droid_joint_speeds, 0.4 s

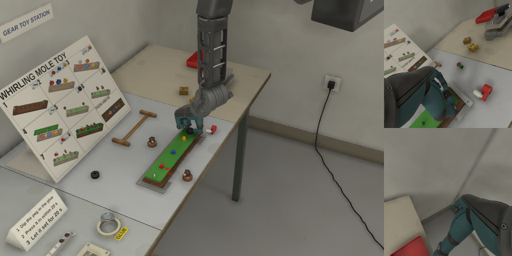R joints 81 17 -91 91 -125 88 -57, 560 25 200, -1 32 -95, 74 -64 -22, 72, tips 15 -12 123, 16 105 124, 6 44 75, -10 40 66. L joints -35 117 -56 111 98 40 5, 213 565 23, -1 -2 -100, -100 6 1, 9, tips 23 -31 107, 20 -64 108, 7 -46 63, -10 -43 56. Torso joints 385. Base. Camera -514 1403 862, 52 -61 -59, -75 -66 1

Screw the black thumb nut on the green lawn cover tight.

[0.00, 0.01, 0.00, 0.01, 0.00, 0.00, 0.00, 0.25, 0.000, 0.000, 0.000, 0.000, 0.000, 0.000, 0.000, 0.000, 0.000, 0.000, 0.000, 0.000, 0.00, 0.00, 0.01, 0.01, 0.01, -0.01, -0.01, 0.83, 0.011, 0.054, 0.024, -0.010, -0.057, 0.026, 0.000, 0.000, 0.000, 0.000, 0.000, 0.000, 0.000, 0.000, 0.000, 0.000]
